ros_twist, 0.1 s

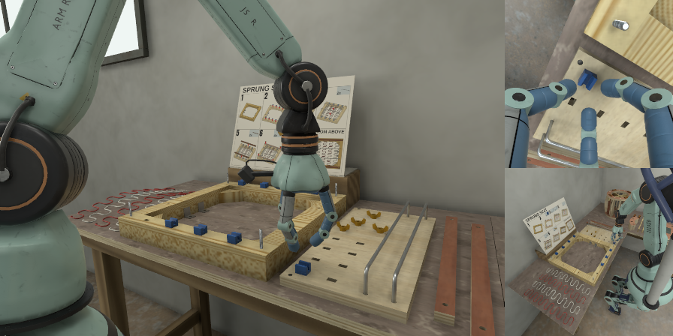R 265 -232 63, 0 1 -100, 100 -1 0, 30, tips 0 -23 147, 20 11 146, -20 12 146. Base. Camera -200 -458 283, 81 56 -18, 56 -83 -4

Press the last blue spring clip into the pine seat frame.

twist: {linear: {x: -0.006, y: -0.004, z: -0.063}, angular: {x: -0.03, y: 0.03, z: 0.01}}
gripper: {position: 0.031}
thumb: {thumb_x: 0.000, thumb_y: 0.000, thumb_z: 0.000}
index: {index_x: 0.000, index_y: 0.000, index_z: 0.000}
middle: {middle_x: 0.000, middle_y: 0.000, middle_z: 0.000}
cmd_vel: {linear: {x: 0.000, y: 0.000}, angular: {z: 0.00}}
